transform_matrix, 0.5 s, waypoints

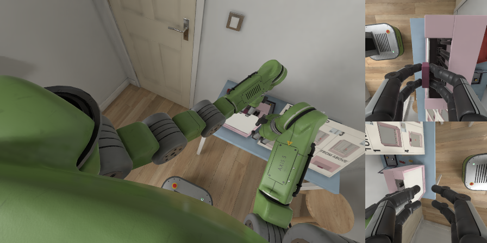R 457 -170 332, 34 3 -94, -93 11 -34, 22, tips 18 -19 146, 18 19 146, -18 19 147, -18 -19 147. L 596 -107 251, 0 0 -100, 99 -13 0, 9, tips 18 11 146, 18 -14 146, -18 -13 146, -18 12 146. Base. Head 24 62. Camera 93 25 886, 43 19 -88, 41 -91 0
right matrix: -0.097 -0.934 0.343 0.457 -0.993 0.115 0.030 -0.170 -0.067 -0.337 -0.939 0.332; gripper: 0.022; thumb: 0.018 -0.019 0.146; index: 0.018 0.019 0.146; middle: -0.018 0.019 0.147; ring: -0.018 -0.019 0.147
left matrix: 0.127 0.992 -0.002 0.596 0.992 -0.127 0.001 -0.107 0.000 -0.002 -1.000 0.251; gripper: 0.009; thumb: 0.018 0.011 0.146; index: 0.018 -0.014 0.146; middle: -0.018 -0.013 0.146; ring: -0.018 0.012 0.146
base: 0.000 0.000 0.000
head: 0.424 1.081

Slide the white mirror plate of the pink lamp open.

right matrix: -0.097 -0.934 0.343 0.457 -0.993 0.115 0.030 -0.170 -0.067 -0.338 -0.939 0.332; thumb: 0.018 -0.020 0.147; middle: -0.018 0.019 0.146; ring: -0.018 -0.019 0.146
left matrix: 0.126 0.992 -0.001 0.596 0.992 -0.126 0.000 -0.107 0.000 -0.001 -1.000 0.323; gripper: 0.000; thumb: 0.018 -0.014 0.133; index: 0.018 0.020 0.126; middle: -0.018 0.022 0.125; ring: -0.018 -0.021 0.125
